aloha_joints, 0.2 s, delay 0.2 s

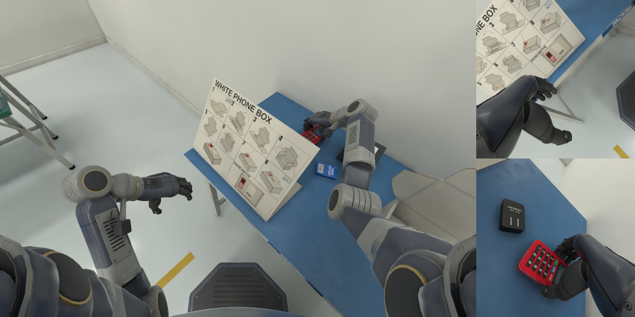R joints 18 47 2 47 27 -69 -64, 658 -319 831, 8 -11 -99, 80 60 0, 59, tips 16 7 125, 20 81 125, 4 81 125, -13 80 121, -27 77 109. L joints 45 1 -21 124 41 -113 -63, 327 191 894, 0 0 -100, -50 86 0, 77, tips 15 0 124, 21 -93 126, 4 -93 125, -13 -94 122, -27 -95 107. Torso joints 595. Base. Head 0 55. Camera 106 -1 1445, 57 0 -82, 0 -100 0
[0.779, 0.010, -0.369, 2.167, 0.714, -1.974, -1.094, 0.81, 0.015, 0.000, 0.124, 0.021, -0.093, 0.126, 0.004, -0.093, 0.125, -0.013, -0.094, 0.122, -0.027, -0.095, 0.107, 0.323, 0.826, 0.031, 0.821, 0.474, -1.203, -1.116, 0.61, 0.016, 0.007, 0.125, 0.020, 0.081, 0.125, 0.004, 0.081, 0.125, -0.013, 0.080, 0.121, -0.027, 0.077, 0.109, 0.595, 0.000, 0.000, 0.000, -0.001, 0.959]

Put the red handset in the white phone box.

[0.779, 0.009, -0.369, 2.167, 0.714, -1.974, -1.095, 0.81, 0.015, -0.001, 0.124, 0.021, -0.093, 0.126, 0.004, -0.093, 0.125, -0.013, -0.093, 0.122, -0.028, -0.095, 0.108, 0.323, 0.841, 0.027, 0.871, 0.465, -1.259, -1.083, 0.46, 0.018, 0.049, 0.116, 0.020, 0.054, 0.119, 0.004, 0.071, 0.123, -0.012, 0.074, 0.120, -0.027, 0.077, 0.109, 0.595, 0.000, 0.000, 0.000, -0.001, 0.959]
